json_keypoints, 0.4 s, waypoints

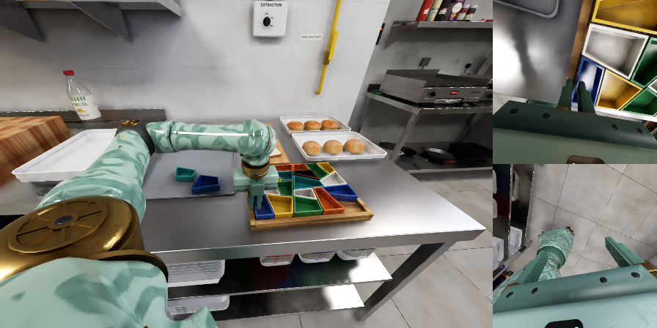R 348 -329 1087, 0 0 -100, -1 -100 0, 110. L 406 324 921, 1 -1 -100, 83 -56 1, 11. Base. Head 50 34. Camera 162 68 1300, 53 64 -56, 77 -64 0
{"right": {"points": [347.9, -328.8, 1207.5, 348.5, -263.9, 1087.4, 347.6, -393.9, 1087.5]}, "left": {"points": [404.3, 325.2, 1040.9, 418.5, 315.4, 921.1, 392.6, 332.9, 920.7]}, "base": [0.0, 0.0, 0.000], "head": [0.878, 0.592]}

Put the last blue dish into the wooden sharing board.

{"right": {"points": [347.8, -328.7, 1207.5, 348.4, -263.8, 1087.5, 347.6, -393.8, 1087.6]}, "left": {"points": [398.2, 387.0, 1070.3, 415.0, 382.3, 950.4, 382.6, 390.0, 950.2]}, "base": [0.0, -0.1, 0.000]}
